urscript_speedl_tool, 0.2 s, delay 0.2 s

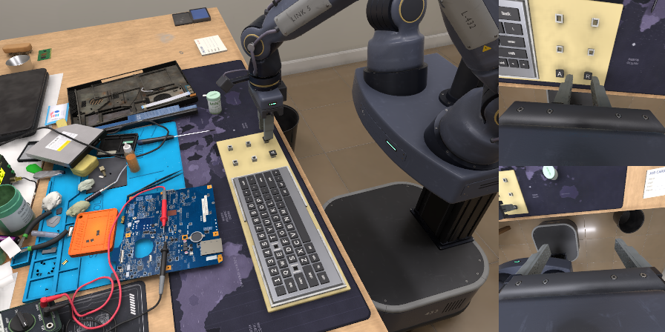R -6 291 968, 0 100 0, -26 0 97, 110. L 9 539 684, 0 100 0, -26 0 97, 30. Base. Camera 596, -4 69 72, 100 6 0

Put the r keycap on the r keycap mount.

speedl(in_tool([0.000, 0.000, 0.000, 0.00, 0.00, 0.00]), a=5) # right
rq_move(0) # right
speedl(in_tool([-0.005, 0.005, 0.023, 0.00, 0.00, 0.00]), a=5) # left
rq_move(185) # left
set_base([0.000, 0.000, 0.00])
